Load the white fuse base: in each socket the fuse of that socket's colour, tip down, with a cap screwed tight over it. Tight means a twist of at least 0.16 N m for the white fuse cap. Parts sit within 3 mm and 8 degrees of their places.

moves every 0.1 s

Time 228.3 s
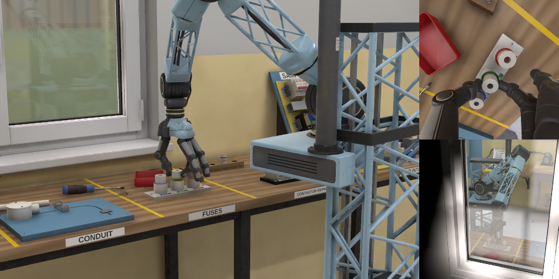C510 R474615748500600500586500449028t500475675i530595676m500527677r470594676e503466669

R501500502500523500500t500503499m500494499
R501500501500515499500t500499500m500500499
R501500501500507499500m500500499
R501500501500502500500t500499500m500500499
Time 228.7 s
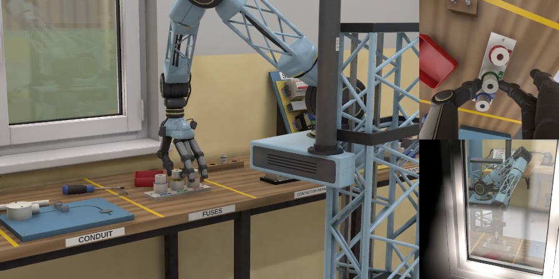C510 R474615748500600500575500433032t500474675i530595676m500529677r470594676e501470665

Rt500499500m500501500
Rt500497500m500502500
Rt500496500m500503500
R500500500500498500500i500502499r500502499
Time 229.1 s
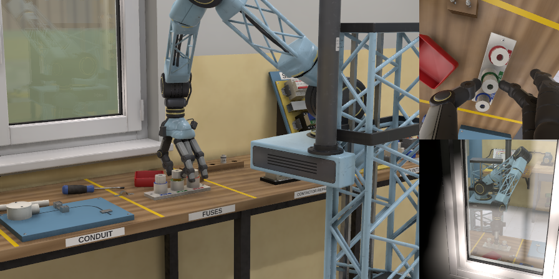C510 R475615748500600500575500434037t500471675i530595676m500531677r470594676e501470665

R501498499500488500500t500496500i500515492r500515492
R502495499500475500500i500520489m500500501r500517491
R502494500500464500500t500497501i500520488r500516490
R500494500499457500500t500498500i500515489r500515489
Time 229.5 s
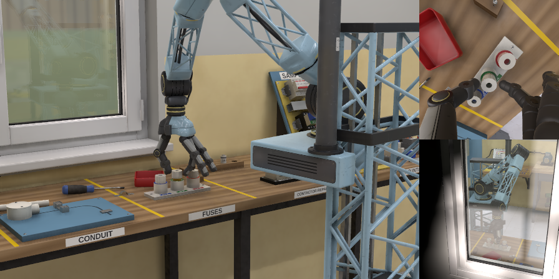C510 R475613748500600500595500470041t500467676i530617664m500532678r470612667e505465669

R500495500499453500500i500510492r500513490
R500496500500451500500t500499500e513483521
R500498500500451500500i500505496r500505496e512486520
R500499500500452500500
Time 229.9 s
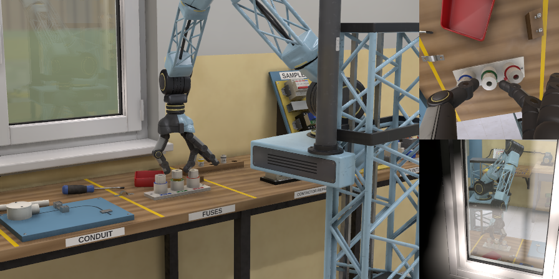C510 R475612748500600500591499541042t500466676i530623659m500532678r470623658e510457679

R500500500499452500500r500502499
R501499500499451500500i500502498
R500500500499451500500e511489523
R500500500499451500500
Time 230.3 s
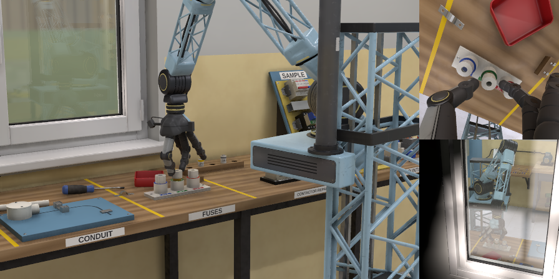C510 R475612748501600500539500592042t500466676i530623659m500532678r470625657e516452689

R500499500499451501500i500503497
R500499500499452501500
R501499500500452500500
R500500500500451500500e508495517
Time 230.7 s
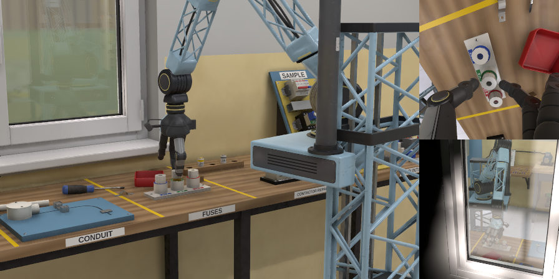C510 R475612748500600501467500594042t500466676i530622659m500532678r470625657e520449699

R500500500499451500500
R501500501499452500500
R501500501499452500500
R500499500499452500500
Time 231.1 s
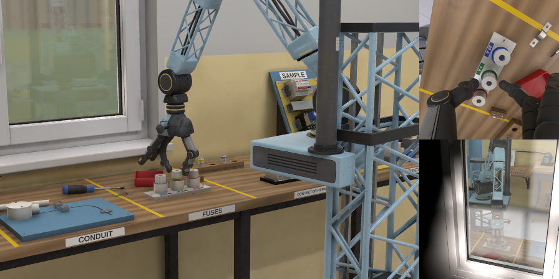C510 R475612748501600500412500547042t500466676i530622659m500532678r470625657e524447708

R500499500500451500500
R500500500500451501500
R500500500499452500500
R500499501499452500500e508499517
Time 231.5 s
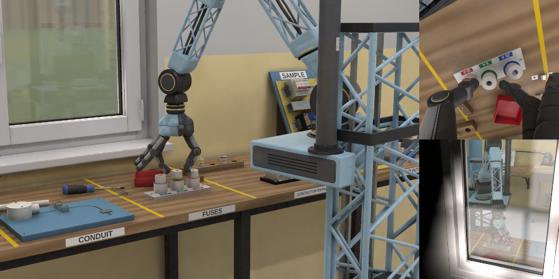C510 R475612748501600500403501475042t500466676i530622659m500532678r470625657e528446716

R500499500499451500500
R501500500500451500500
R500500501500452500500
R500500500499452500500
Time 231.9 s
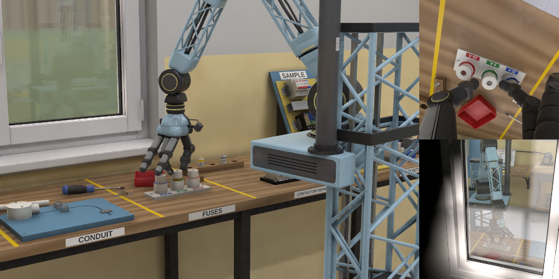C510 R475612748501600501445501416042t500466676i530622659m500532678r470625657e532445723

R500500500499452500500
R500500500499451500500
R500499500499451500500e509501517
R500500500499452501500
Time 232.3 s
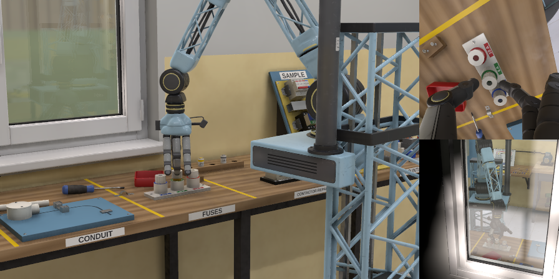C510 R475612748500600500516500401042t500466676i530622659m500532678r470625657e536446732

R500501500500452501500
R501502501500451500500
R500503500500451500500
R500505500499453500500t500501500i500502498m500498500
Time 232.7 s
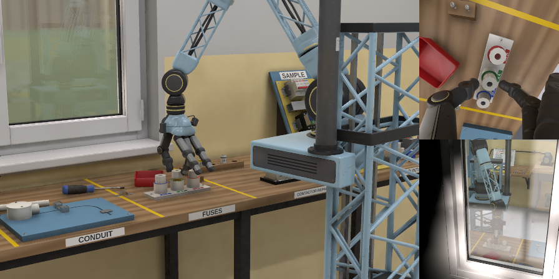C510 R475613748500600501578500438042t500466676i530622659m500531678r470625657e539448741

R500506500499459500500t500505500m500495500
R500505500500468500500m500495500
R500503500500482500500t500505500i500503497m500495500
R500501500500494500500t500505500m500499500
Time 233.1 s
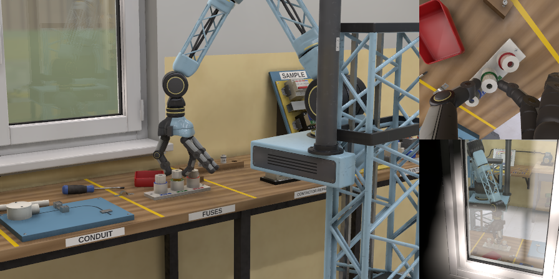C510 R475615748501600500596499473032t500471676i530621660m500527678r470625657e540451748

Rt500504500
Rt500499500m500498499
R500500500500502500500t500504499i500502498m500489497r500498501
R501500500500511500500t500509497i500499501m500481494r500495505
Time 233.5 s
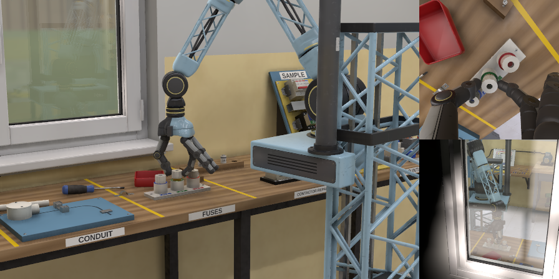C510 R475615748501600500596499471030t500473676i530620661m500526678r470623658e540451748

R500500500500523500500t500514495i500495504m500477492r500493506
R500500500500535500500i500493505r500492506
R500500500500544500500t500514495i500492506m500478492r500492506
R500500500501548500500i500492505r500492506
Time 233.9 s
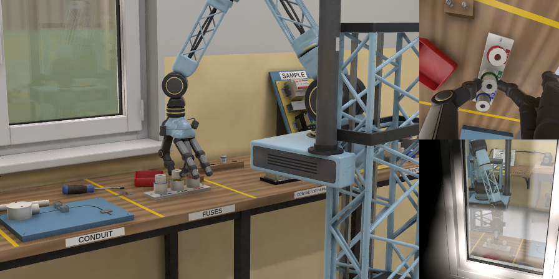C510 R475615748500600500565500424028t500474675i530612667m500525678r470614666e538449743

R500500500501548500500i500492505r500492505
R500500500501548500500t500513496i500493504r500492505
R500500500500548500500i500493504r500492505
R499500500500548500500i500493504r500492505
